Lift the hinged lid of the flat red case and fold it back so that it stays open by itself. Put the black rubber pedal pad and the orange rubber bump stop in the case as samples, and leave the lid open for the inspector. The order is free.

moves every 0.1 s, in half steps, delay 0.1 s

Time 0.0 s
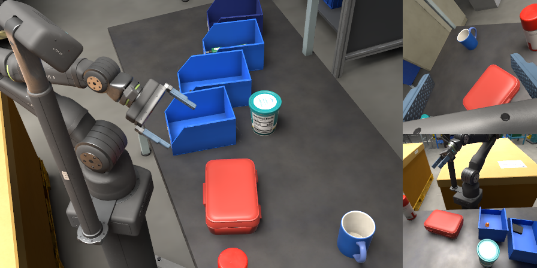C547 R476733472581545463446533423110

hold
R503514503509502502500
R506538507524506504500
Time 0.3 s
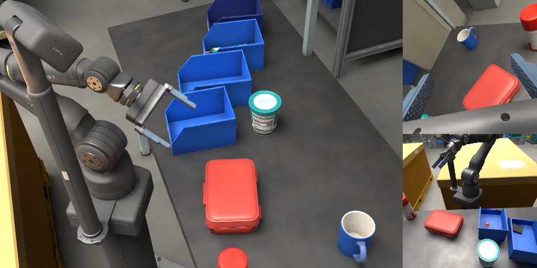C547 R476733472581545463446534423110

R511566509535510505500
R512584511537514506500
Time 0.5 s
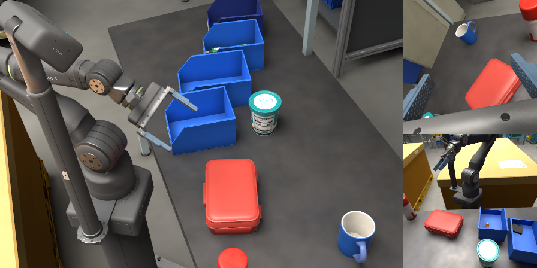C547 R477738473580550466444541428110

R514596513537514504500
R515606515537514504500
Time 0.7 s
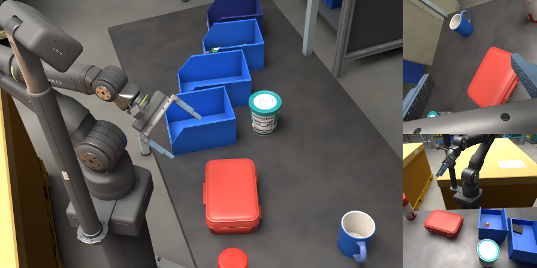C547 R478748475577556469439549437110

R515610515536516502500
R515612517534516501500
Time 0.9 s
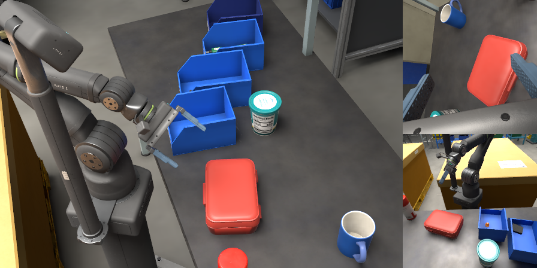C547 R480759476575561473436556447110

R514610519534518501500
R512600520533518499500
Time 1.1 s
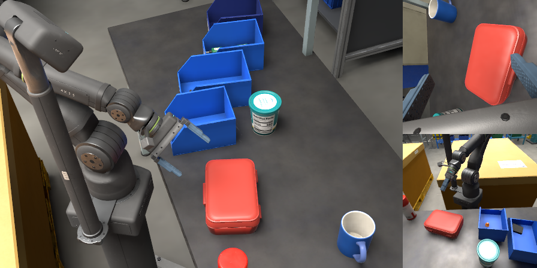C547 R481771478573564476433561459110

R511588518533520499500
R511580516534522501500
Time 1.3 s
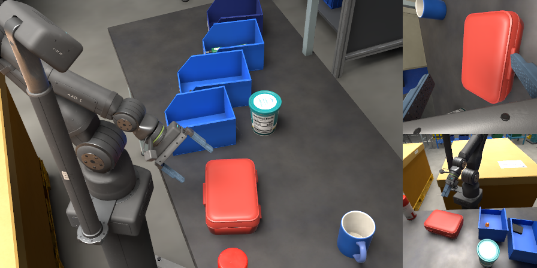C547 R483781480572566479431566471110

R510564514532522501500
R512552511528520503500
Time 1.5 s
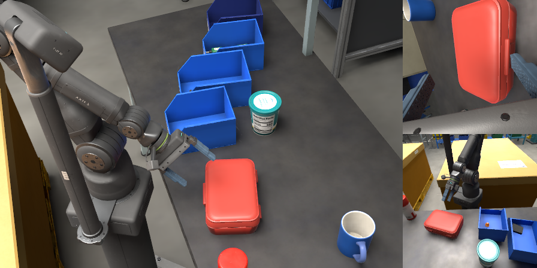C547 R484789481570569481428568485110

R508532506519516503500
R505512503
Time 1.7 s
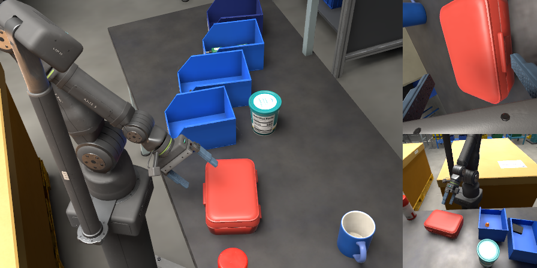C547 R485794482568571483427568497110

hold
R500500500500500500500
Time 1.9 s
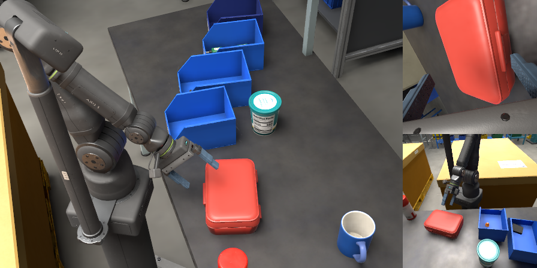C547 R485794482567572483427568500110

R500500500
R506516500501500502500
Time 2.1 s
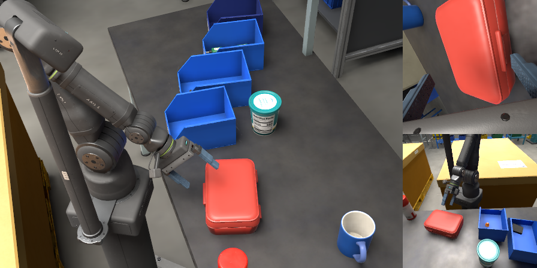C547 R485794482567572483427568500110

R518540497502498506500
R528560496502498508500
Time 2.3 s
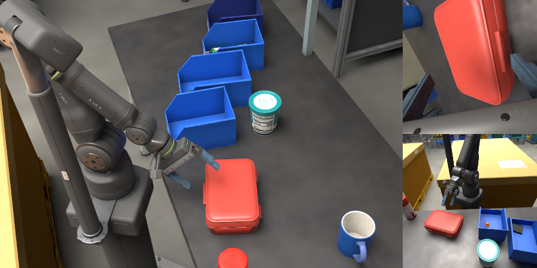C547 R486797482567573484426568500110

R531566500
R532554501
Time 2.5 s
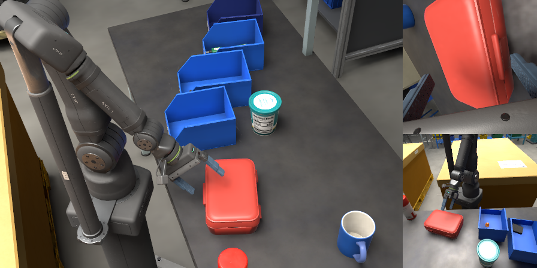C547 R489803482565575485425566500110

R531536500501500496500
R523516500500498494500
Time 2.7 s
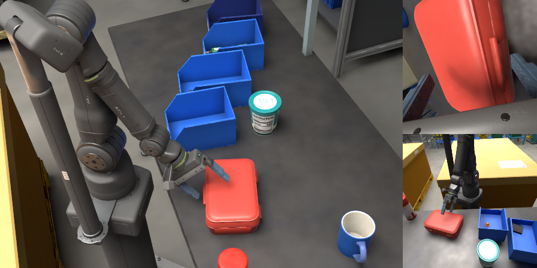C547 R493809482565574485425566500110

R516506499
R509496502499500496500
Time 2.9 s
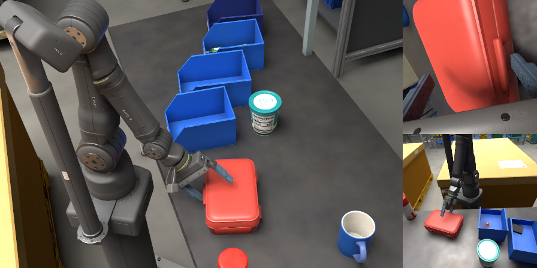C547 R495810482567573485426567500110

R504490501
R500484500
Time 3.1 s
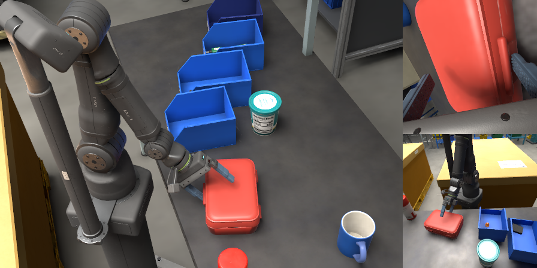C547 R496809482568572485427568499110

R500478500
R502468499
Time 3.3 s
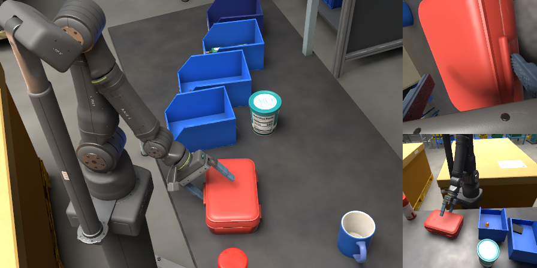C547 R496808482568572485427568500110

R504454499
R512436499
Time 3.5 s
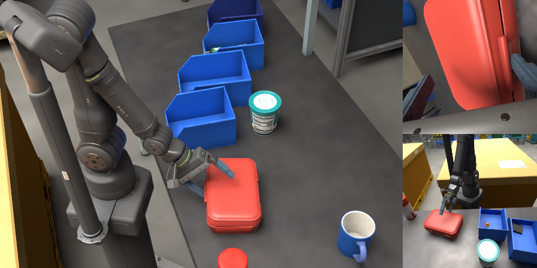C547 R496804482568572485427568500110

R521420500502500499500
R536412502502498501500
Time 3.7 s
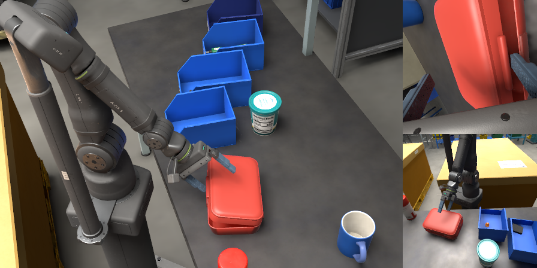C547 R497797482568572485427568500110

R548410501
R565414500502498499500
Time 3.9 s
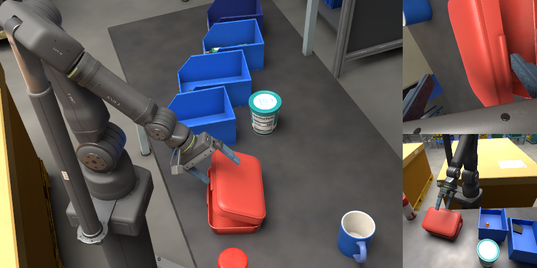C547 R502787482567573486427568500110

R573424502
R586436503502498499500
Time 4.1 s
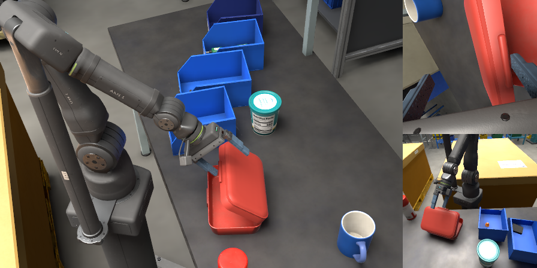C547 R508779482568573487427568500110

R592448501502498499500
R589464500502498499500
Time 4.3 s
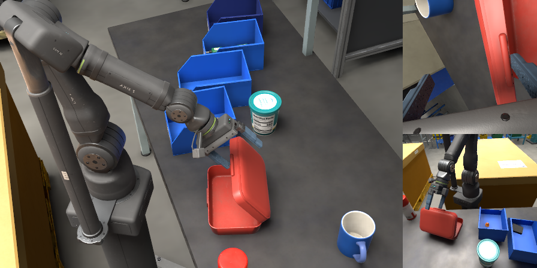C547 R517772482567573488427568500110

R579476500502498499500
R569488501502498499500
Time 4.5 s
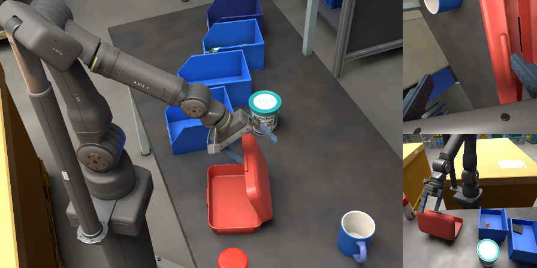C547 R526769482567573489426568500110

R561494501
R542498501
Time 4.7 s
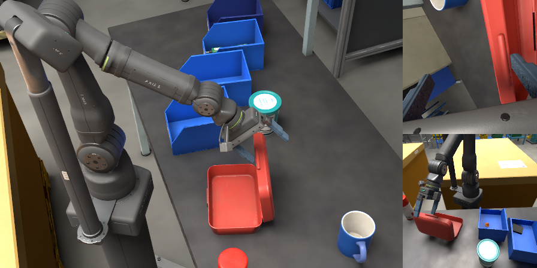C547 R533768482567573490426568500110

hold
hold
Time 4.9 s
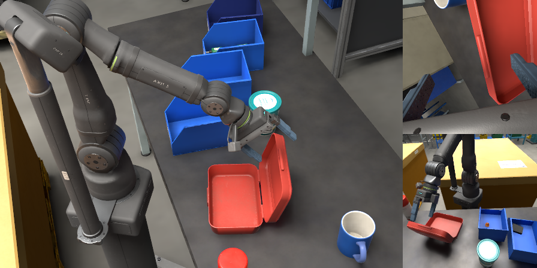C547 R537768482567573490426568500110

hold
R500500500
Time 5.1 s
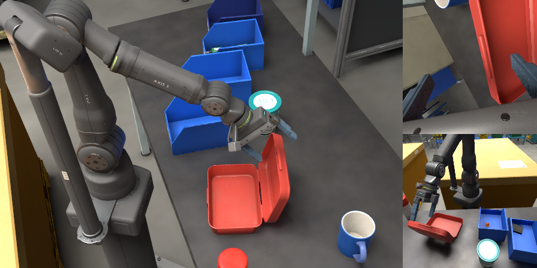C547 R537768482568573490427568500110

R497498505500500500467
R485490519
R472484539
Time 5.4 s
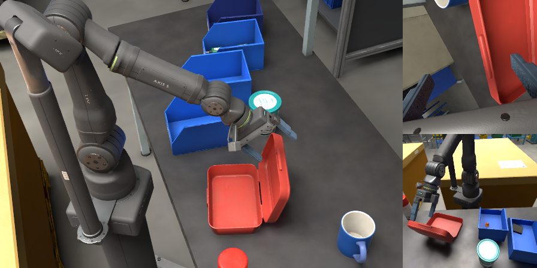C547 R537767483568573490427568500110

R464490564500498500500
R468500584498496501500
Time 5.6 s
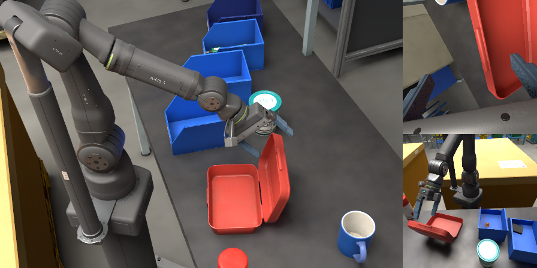C547 R534766486568573490427568500100

R468512599494492502500
R474518605493488504500
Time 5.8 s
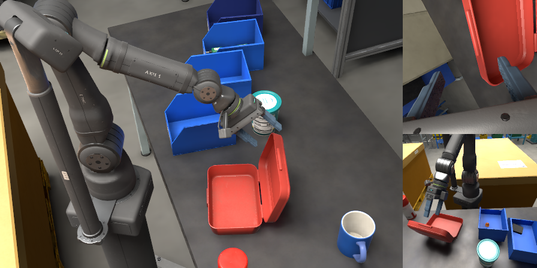C547 R531766495568573490427568498077

R475522609491484505500
R476522607489480505500
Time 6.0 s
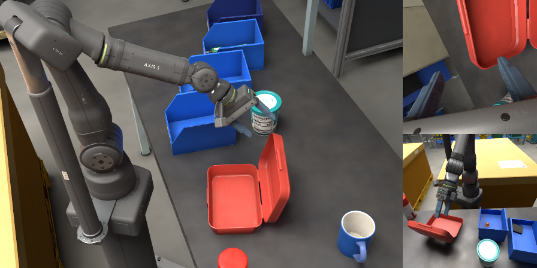C547 R528767505567573491426567493077

R474524607486478508500
R476524605484476509500
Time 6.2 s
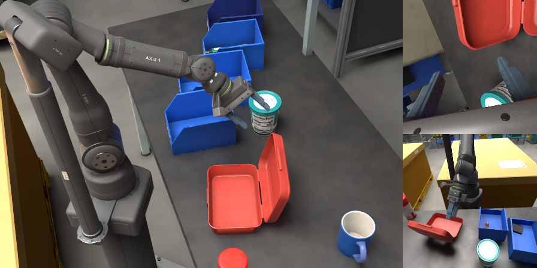C547 R525769517567574492426565486077

R475524609484474509500
R476524607484474509500
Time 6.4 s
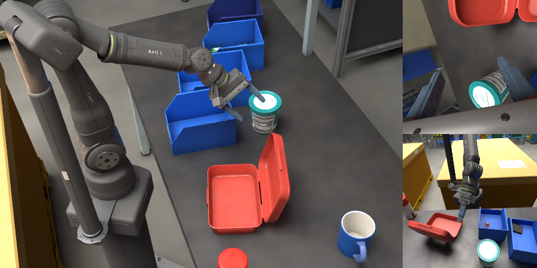C547 R522772528565576493425562476077

R475526609482472509500
R474526605480470510500
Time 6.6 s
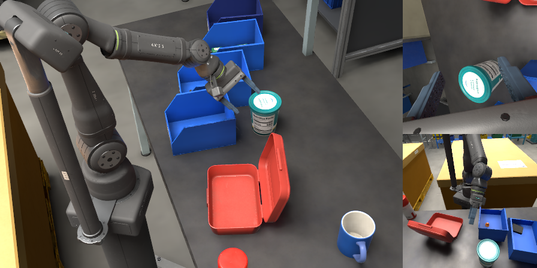C547 R520774539564577494426558465077

R474524605480470510500
R476524607480470510500
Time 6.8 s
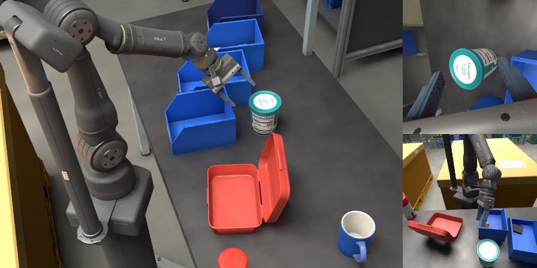C547 R517777549562579494429553454077

R474524605480470510500
R471524604482472509500
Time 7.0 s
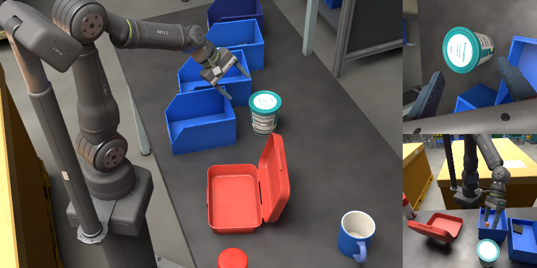C547 R514779560560580495433546443077

R462524600484474509500
R453526597484474509500
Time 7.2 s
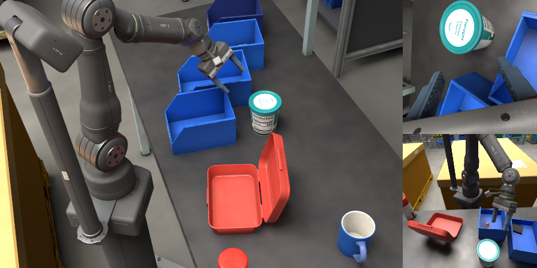C547 R511782571558582495437540433077

R436524583484476509500
R422526570484476509500
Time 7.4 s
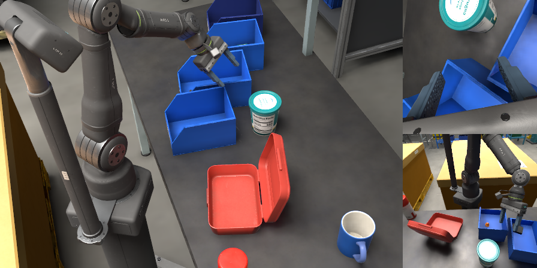C547 R507784581556583495443534425077

R413526558486476508500
R411526552486476508500
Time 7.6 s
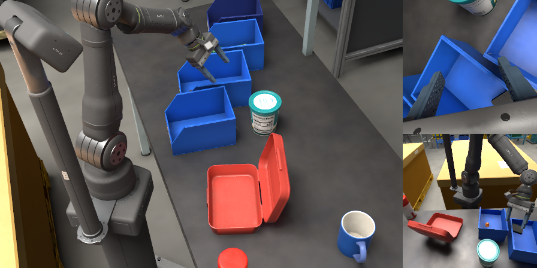C547 R498787589553584494449527418077

R408530549484476509500
R414542547484476509500
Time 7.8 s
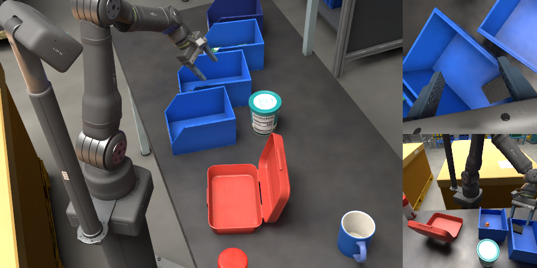C547 R489789595552585494455521413077

R439564536485478506500
R465584522485478506500
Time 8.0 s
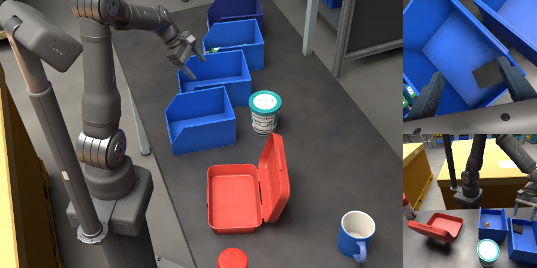C547 R480793600550586493463514408077

R492584509488480508500
R506576500488484508500
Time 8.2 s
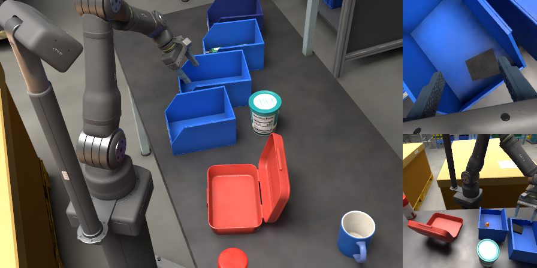C547 R476802602549587492470509405077

R512560497491486505500
R508544500495490504500
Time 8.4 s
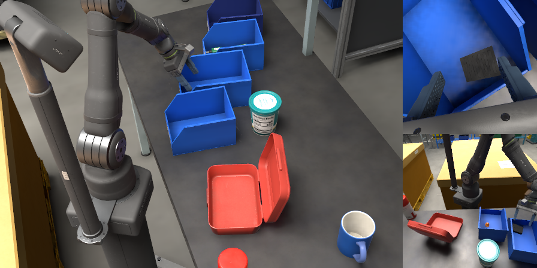C547 R476810602547588491476503403077

R504524499497494503500
R502508499498498501500
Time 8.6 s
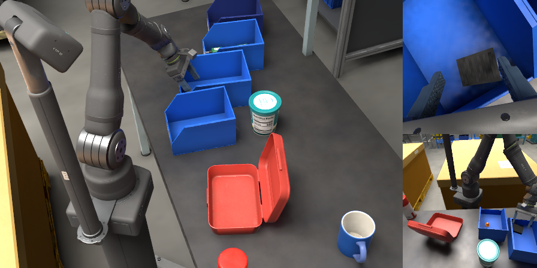C547 R477815602546588491480501402077

hold
hold
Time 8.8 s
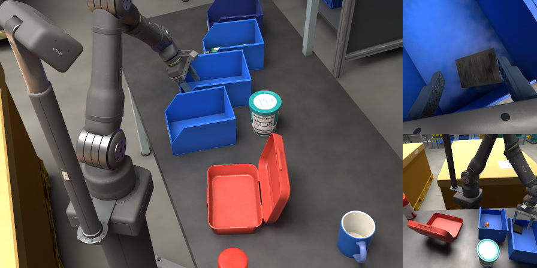C547 R477816602546588491481500402077

R502516493
R504534486
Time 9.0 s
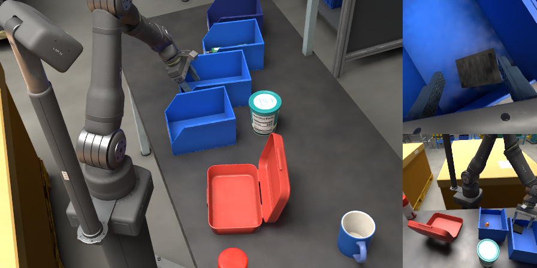C547 R477816602546588491481500402077

R507542488
R507540490
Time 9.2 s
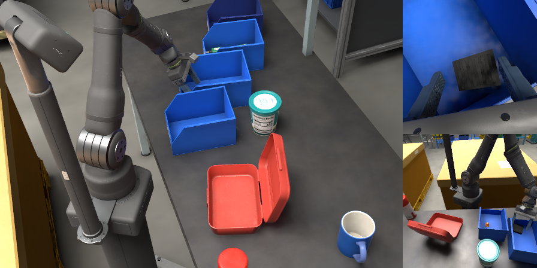C547 R478819601546588491481500402077

R507532496
R506522498500500500474
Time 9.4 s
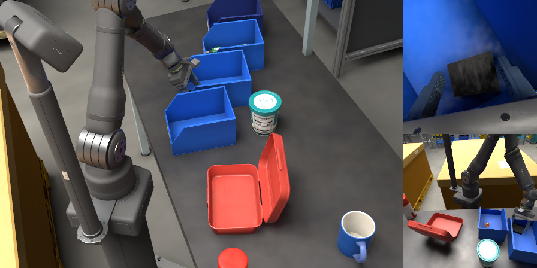C547 R479824600546588491480500402077

R504514501
hold
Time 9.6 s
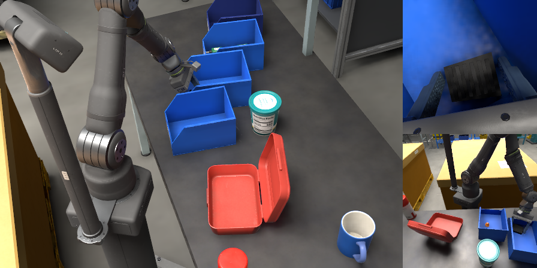C547 R479826600546588491481500402077

R500502500
hold
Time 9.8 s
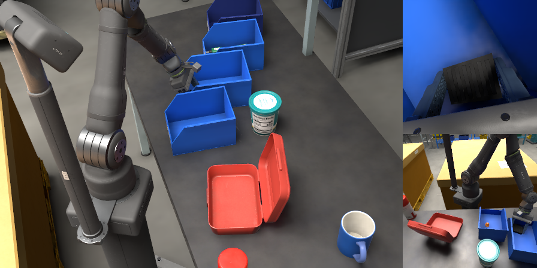C547 R480827600546588491480500402065

hold
hold
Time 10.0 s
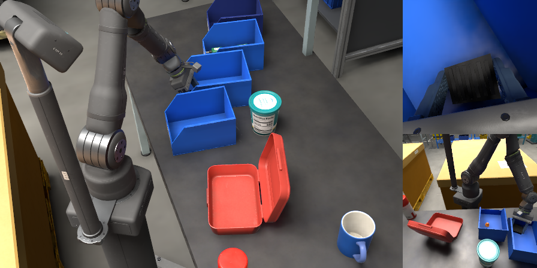C547 R480827600546588491480500402062

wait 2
R502476501500502500500
R507446502500506500500
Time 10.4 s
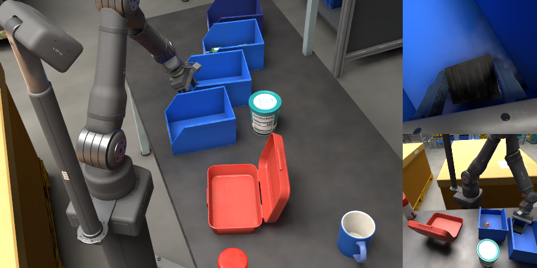C547 R479827600546588491480500402062

R511416503500508500500
R515404502500510500500
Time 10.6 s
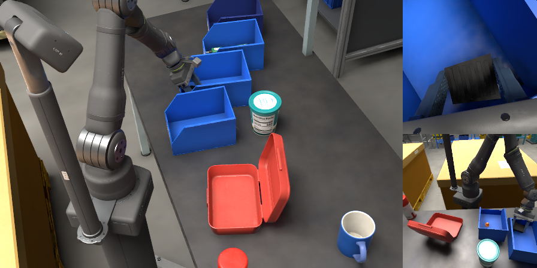C547 R480820600546588490478500402062

R517390501500512500500
R518388499500512500500
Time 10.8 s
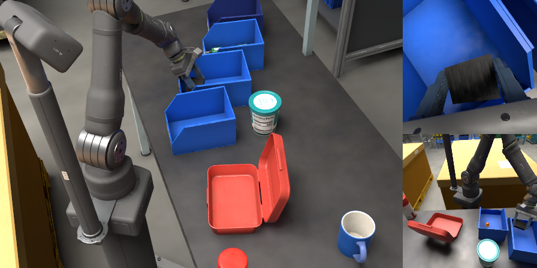C547 R482809600545588488474500403062

R520394484500510500500
R522406460500510500500
